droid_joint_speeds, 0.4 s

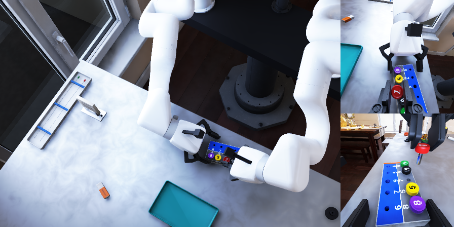R joints 19 71 10 42 63 71 -107, 673 140 26, -21 90 -39, 97 23 0, 89. L joints 12 39 -29 77 67 87 -107, 696 230 115, 5 -76 -65, -98 -15 11, 21. Camera 999 417 1307, -25 -34 -91, -58 80 -14

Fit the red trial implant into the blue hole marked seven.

[0.00, 0.00, 0.00, 0.00, 0.00, 0.00, 0.00, 0.29, 0.00, 0.00, 0.00, 0.00, 0.00, 0.00, 0.00, 1.00]
